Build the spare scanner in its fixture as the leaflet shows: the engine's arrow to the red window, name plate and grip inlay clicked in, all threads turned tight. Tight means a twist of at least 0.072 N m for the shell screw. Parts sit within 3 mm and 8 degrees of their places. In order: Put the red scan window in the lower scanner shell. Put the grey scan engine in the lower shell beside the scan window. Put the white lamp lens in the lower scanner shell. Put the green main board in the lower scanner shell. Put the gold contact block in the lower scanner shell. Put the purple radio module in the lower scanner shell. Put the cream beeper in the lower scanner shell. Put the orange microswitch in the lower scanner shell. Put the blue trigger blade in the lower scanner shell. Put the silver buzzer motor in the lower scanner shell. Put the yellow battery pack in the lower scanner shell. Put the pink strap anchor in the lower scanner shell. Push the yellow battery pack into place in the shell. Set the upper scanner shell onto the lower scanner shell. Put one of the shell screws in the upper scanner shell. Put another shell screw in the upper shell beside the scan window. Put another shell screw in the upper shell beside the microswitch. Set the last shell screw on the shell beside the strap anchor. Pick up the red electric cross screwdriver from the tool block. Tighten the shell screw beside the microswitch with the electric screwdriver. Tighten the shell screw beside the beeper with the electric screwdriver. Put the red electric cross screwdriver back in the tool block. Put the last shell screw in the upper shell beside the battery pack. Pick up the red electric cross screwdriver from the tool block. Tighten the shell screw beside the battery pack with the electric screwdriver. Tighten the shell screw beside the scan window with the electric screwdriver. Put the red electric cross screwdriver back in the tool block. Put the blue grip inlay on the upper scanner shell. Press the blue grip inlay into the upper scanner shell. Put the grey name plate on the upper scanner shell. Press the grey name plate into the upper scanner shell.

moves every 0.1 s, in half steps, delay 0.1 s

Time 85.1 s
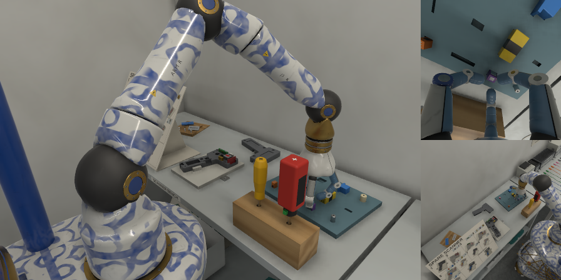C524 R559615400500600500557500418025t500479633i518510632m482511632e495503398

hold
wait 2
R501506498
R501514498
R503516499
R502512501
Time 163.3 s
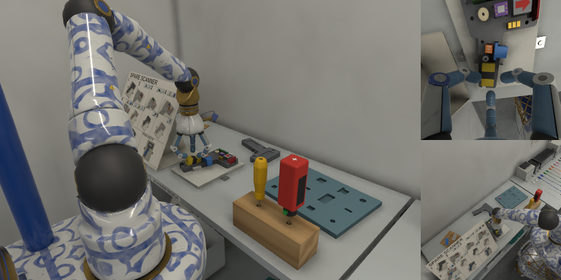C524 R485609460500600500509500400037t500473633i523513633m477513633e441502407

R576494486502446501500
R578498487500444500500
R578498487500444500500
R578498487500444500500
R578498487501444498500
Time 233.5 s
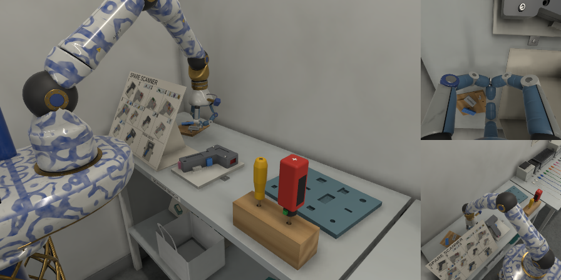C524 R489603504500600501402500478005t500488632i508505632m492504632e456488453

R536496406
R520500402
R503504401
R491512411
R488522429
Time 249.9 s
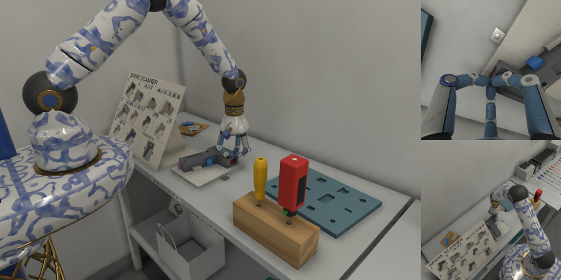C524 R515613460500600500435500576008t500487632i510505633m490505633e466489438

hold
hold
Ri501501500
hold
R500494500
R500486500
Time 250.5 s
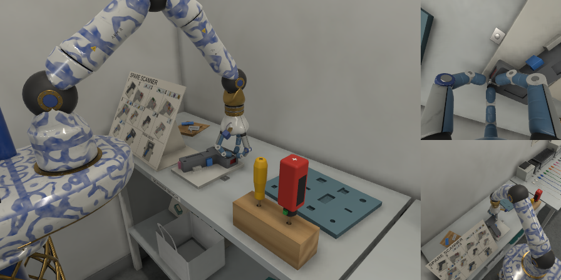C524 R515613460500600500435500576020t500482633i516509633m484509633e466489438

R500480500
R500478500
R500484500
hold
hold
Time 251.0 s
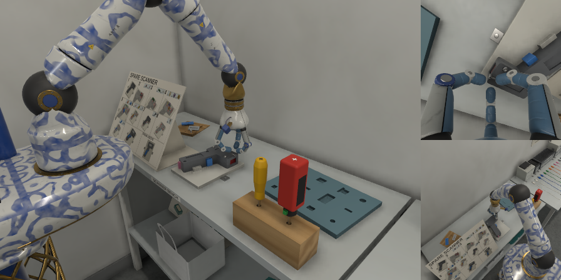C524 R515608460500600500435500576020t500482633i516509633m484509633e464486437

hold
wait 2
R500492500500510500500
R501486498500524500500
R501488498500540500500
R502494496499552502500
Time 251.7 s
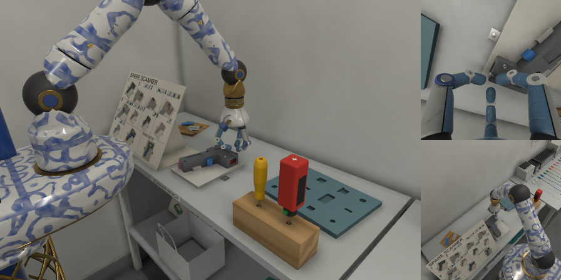C524 R515606460500600500449500586020t500482633i516509633m484509633e463485438

R502496496499558502500e489502521
R502498496500560500500
R502498496500560500500
R502500496499558502500
R504500497499558502500
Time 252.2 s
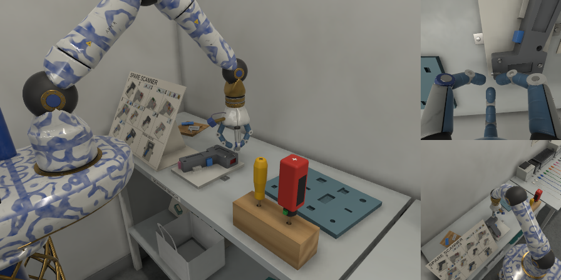C524 R516606459500600500504500600020t500482633i516509633m484509633e461486443

R504500497500560500500
R502500496500560500500
R502500496499558502500
R502500496501558503500
R502500496503560504500
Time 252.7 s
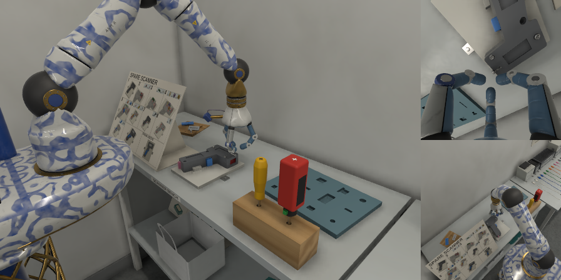C524 R516606459499600500552500585020t500482633i516509633m484509633e459486446

R503500495504560506500
R504500496506558510500
R504502496509556513500e513512500
R504502496512554517500
R504504497517550524500
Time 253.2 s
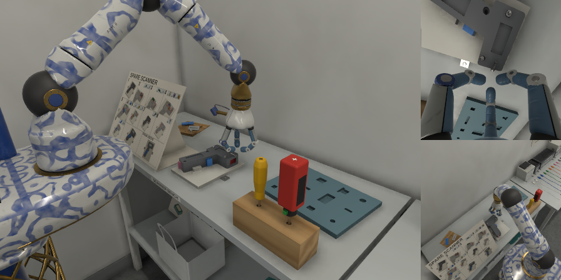C524 R517606458493599508589503545020t500482633i516509633m484509633e461489447

R505506494522542531500
R505508494533528537500
R505510494541514538500
R505510494547504541500
R505512494549500540500
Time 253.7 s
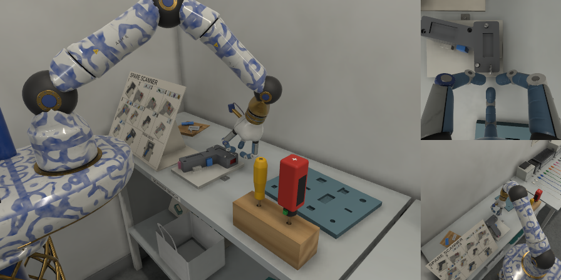C524 R517608457468587538594525522020t500482633i516509633m484509633e474498436

R504512496548500538500
R503512495547500535500
R502510496538500528500
R501508498525500517500
R500504500513500509500
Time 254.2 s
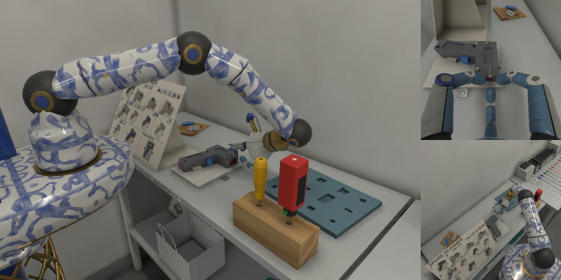C524 R517610457445553565583543535020t500482633i516509633m484509633e488523419

hold
hold
R498500499
hold
hold
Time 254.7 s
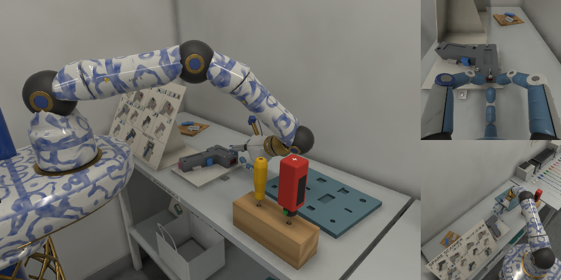C524 R517610457444549567582544536020t500482633i516509633m484509633e489528417

hold
R490510511t500501499i498499499m502499499
R480520521t500505497i494496496m507496495
R481518520t500501500i498499499m502499499
R487510512t500505498i494497496m506497496
R495504506t500500501i501501502m498501502
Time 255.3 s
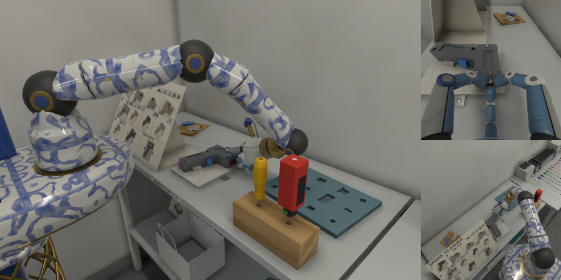C524 R514614461444549567582544537013t500484631i512507631m488507631e489528419

Rt500501500i498499500m502499500
Rt500498502i503501503m497502503
hold
Ri503502503
Rt500499501i501501501
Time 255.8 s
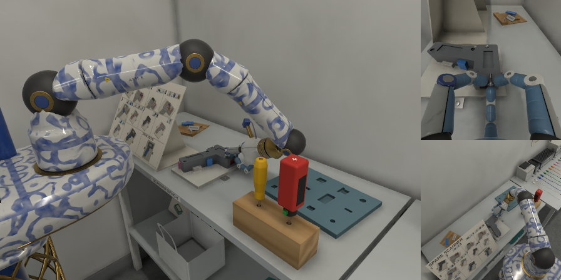C524 R514614461444549567582543537015t500484632i514508633m487508633e489527419

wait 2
Ri495497500m504497500
hold
Rm505497500
Rt500501500i494498499m505498500
Ri493498499m505498500
Rm501500500
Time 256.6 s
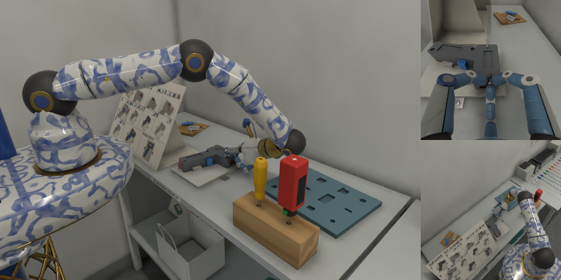C524 R514614461444550567582543537010t500484633i511504634m491505633e489527419

Ri496501498m502499499
Rt500503498i494500495m505498496
Rt500505497i492499493m508496494
hold
R499500502i493499497
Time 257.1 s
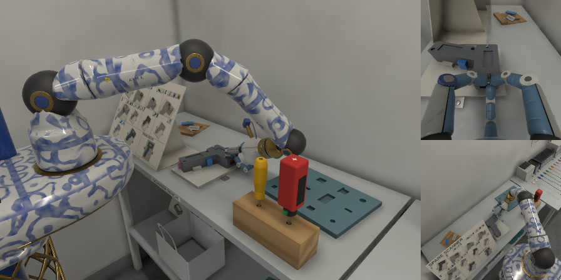C524 R514614461444550567582543536007t500486632i509502632m491505633e489527419

R499498502t500503499i497500500m505497497
R499494502t500502499i496499499
R499490502t500502499i496498498m504498498
R500490500t500501500i498499499m502498499
R500494500t500501500i498499499m503499499
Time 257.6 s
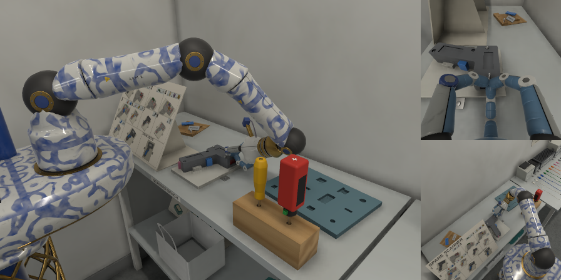C524 R513613461444550567582544536000t500488631i505502631m495503631e489526419

hold
Ri497499499
Rt500502499
hold
Rm503499498
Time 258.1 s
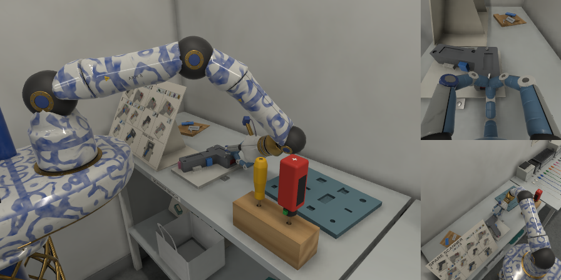C524 R514612461444550567582543537000t500488632i505502631m495503632e489526419

hold
hold
R500482500497500496500
R497464501492500494500
R494464504478500482500e470416538
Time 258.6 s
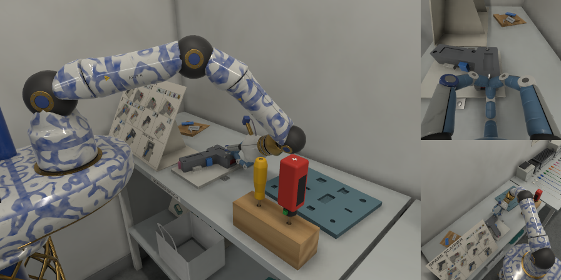C524 R514610461445551566583543536000t500488632i505502632m495503632e488521420

R489476508462498470500e454396557
R487482512453498463500i496498497m504498497e438392565
R487486509454500462500t500503499e430402568
R487488507454498462500
R487488509453496461500
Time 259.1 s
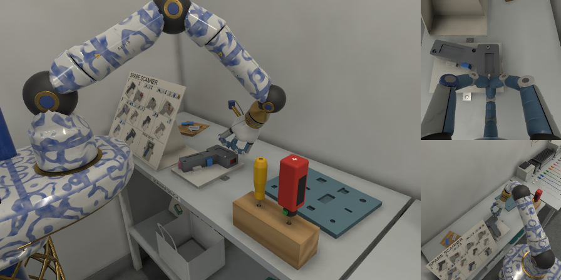C524 R511605462466584542594526523000t500488632i505503632m494503632e472495436

R486490511457490461500
R483492512461480461500
R481494511469466464500
R482496509477456471500
R485498508488448479500
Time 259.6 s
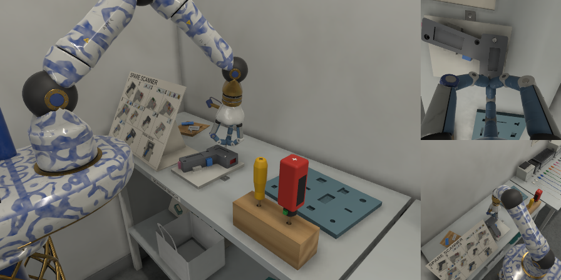C524 R509603464493599510594504533000t500488632i505503632m494503632e456484448

R486500506497444487500
R487500504501442494500
R487502504503440495500
R488502505503442495500
R488500505503442495500
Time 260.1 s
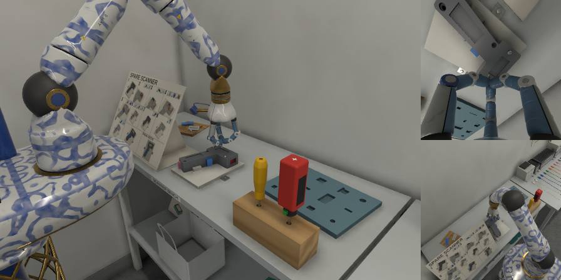C524 R505603465502600506565495576000t500488632i505503632m494503632e452480447

R487500504503442495500
R487500504504442496500
R488500505505442494500
R489500504504444493500
R487500504504444493500
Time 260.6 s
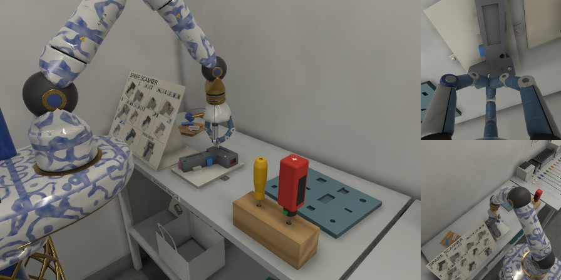C524 R502603467503599510515490598000t500488632i505503632m494503632e453478440

R487500504504444493500
R489500504503442490500
R488500505503442490500
R487502504503444490500e504496484
R487502503503444490500e504498484
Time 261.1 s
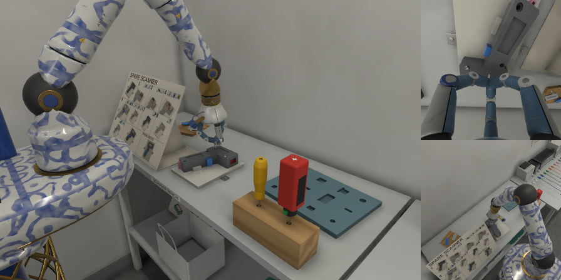C524 R498604469504599514460489591000t500488632i505503632m494503632e455477434

R488500505503444490500
R488500505503444490500
R488504505504444488500
R487508503504448488500
R492514503502464492500
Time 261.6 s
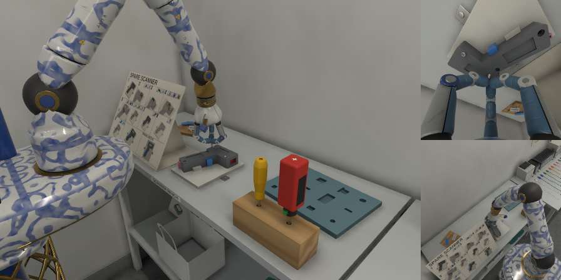C524 R495605470505598519415494553000t500488632i505503632m494503632e457476427

R495520502502482496500
R499514502
R500504500500500500500t500502499i497498498m504498498
hold
hold
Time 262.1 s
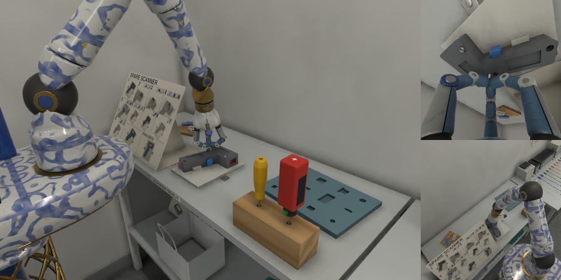C524 R494608471505598520409496541000t500488632i505503632m494503632e459478427

hold
hold
hold
R501496498
R498492499497500501500
R493494501487500503500
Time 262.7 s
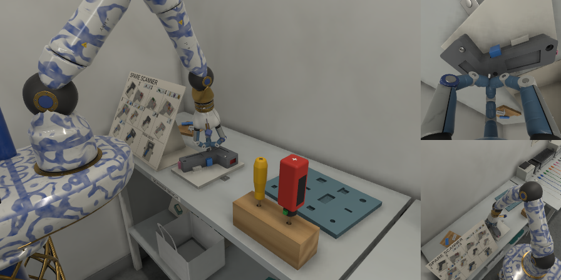C524 R494607470505598520409496541000t500488632i505503632m494503633e459478427

R490498502478500504500
R489498504474500507500
R490498502475498505500i496498497m504498497
R496502500483500503500
R497504501493500501500
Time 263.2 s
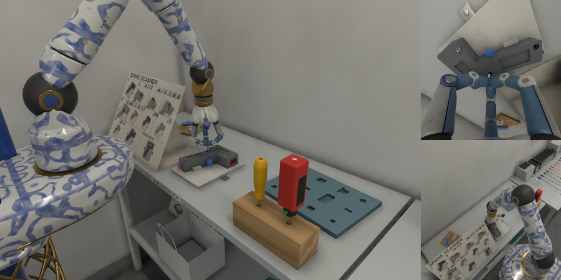C524 R491606470501600501409500541000t500488632i505503632m494503633e455478439

Ri497498498
R500500500
hold
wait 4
R501502503
R500506504
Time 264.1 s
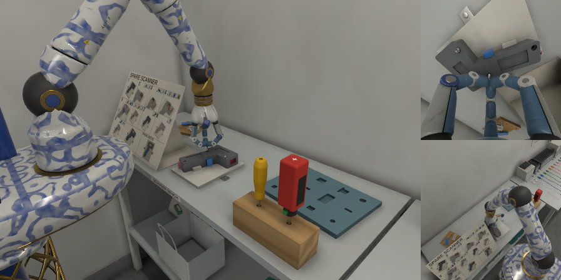C524 R491607470500600500409500541000t500488632i505503632m494503633e455479439

R501508503
R500508500
R500508500
R500508500
hold
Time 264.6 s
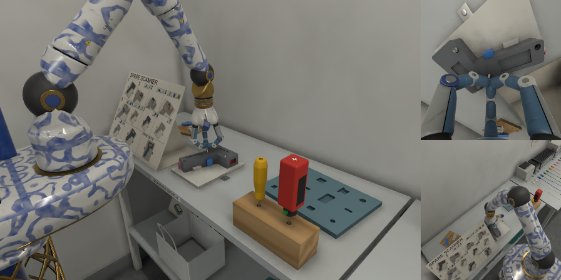C524 R491609471500600500409500541000t500488632i505503632m494503633e456480440

hold
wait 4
R498502499
R498504499
R500506500
Ri496498497
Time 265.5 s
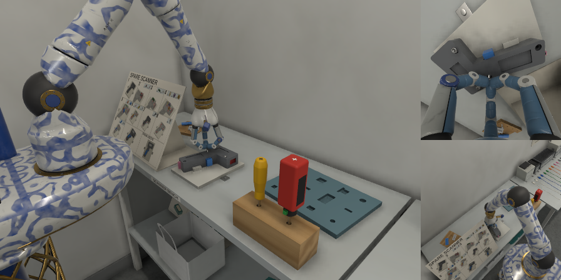C524 R491610471500600500409500541000t500488632i505503632m494503633e456480441

R500506500
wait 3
R500500500
R500496500
R499496502
R498498504i497498498
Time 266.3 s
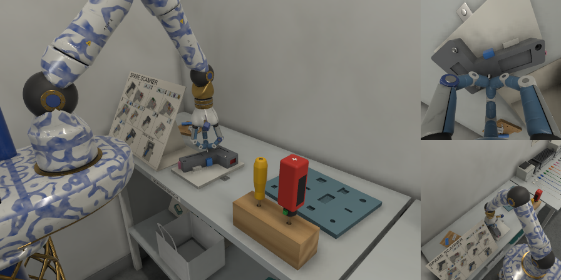C524 R491609471500600500409500541000t500488632i505503632m494503632e456480441

hold
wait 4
R500502500
R500504500
R500506500
R500504500
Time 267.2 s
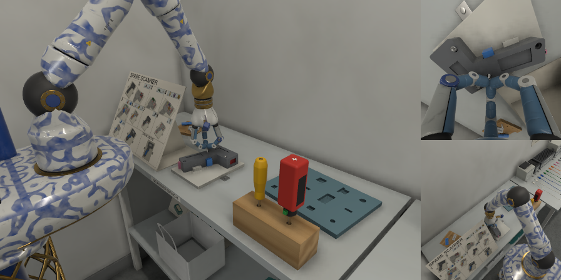C524 R491610471500600500409500541000t500488632i505503632m494503633e456481441

R500502500
hold
hold
R500500500
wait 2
R500504500
R500506500
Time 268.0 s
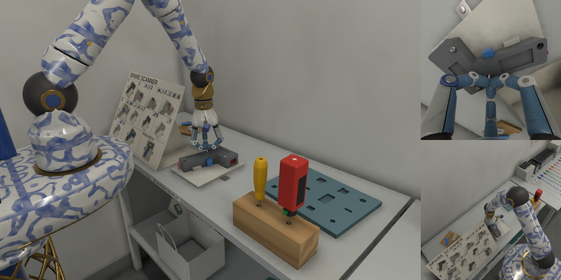C524 R491611472500600500409500541000t500488632i505503632m494503633e457481441

R501508498
R499508497
hold
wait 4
Rt500501500i499499499m502499499
Rt500500499i499500500m501500500
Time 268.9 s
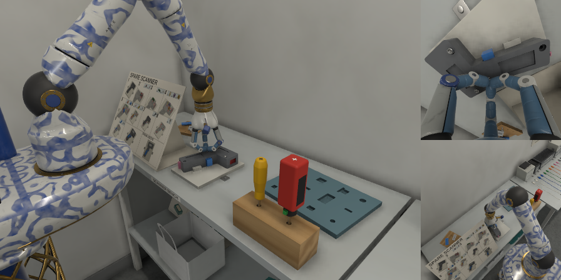C524 R491612471500600500409500541000t500488632i505503632m494503633e457482442

Rt500499500i501501500m499501500
Rt500498500i502501500m498501500
Rt500495501i505503500m495503500
Rt500495500i506503500m495503500
Rt500494500i508505500m492505500
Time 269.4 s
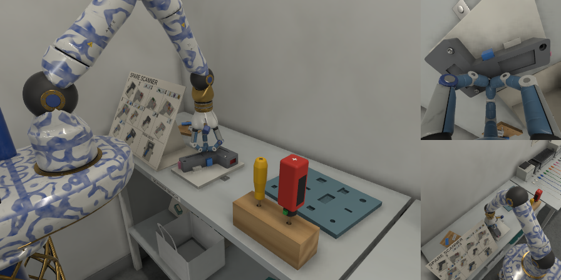C524 R491612471500600500409500541005t500486632i507504632m492504633e457482442

Rt500497500i507504500
Rt500500501
hold
Rt500501500
hold
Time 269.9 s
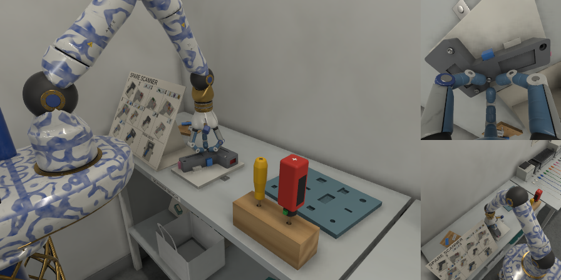C524 R491612471500600500409500541020t500482633i516509632m484509633e457482442

R500490500
R500474500
R509476518
R527494549
R527510576
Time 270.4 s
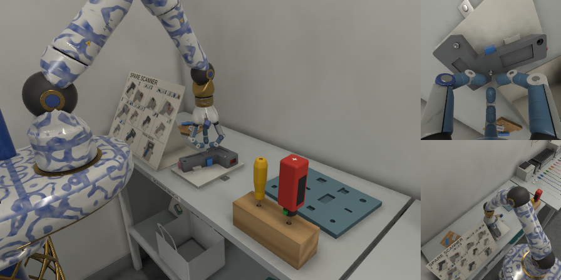C524 R494609476500600500409500542020t500482632i516509632m484509633e457482443

R509514589
R487510594e492532556
R472506596502498501500e483526556
R466502595
R463500596
